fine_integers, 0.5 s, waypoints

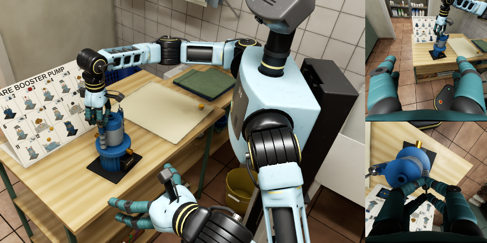R 551 -60 1030, 0 0 -100, 14 99 0, 0, tips 19 -8 130, 19 4 130, -19 6 130, -19 -5 129. L 339 335 1182, 59 -68 -43, -73 -68 8, 112, tips 19 66 131, 19 -66 131, -19 -66 131, -19 66 131. Base. Camera 287 711 1670, -1 -78 -62, -100 -4 8
55113,-5953,102968,2144,31338,-68,0,1888,-844,13034,1857,440,13014,-1857,640,13022,-1857,-451,12931,33940,33455,118242,21420,-8630,13014,11170,1857,6611,13104,1857,-6615,13101,-1857,-6615,13101,-1857,6614,13101,0,0,0

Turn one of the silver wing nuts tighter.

55044,-5919,103102,4124,31136,-78,0,1861,1881,11234,1957,-3048,10217,-1757,-3148,9830,-1757,2547,10732,33933,33515,118224,21414,-8635,13027,11170,1857,6612,13103,1857,-6616,13100,-1857,-6616,13100,-1857,6615,13100,5,1,0
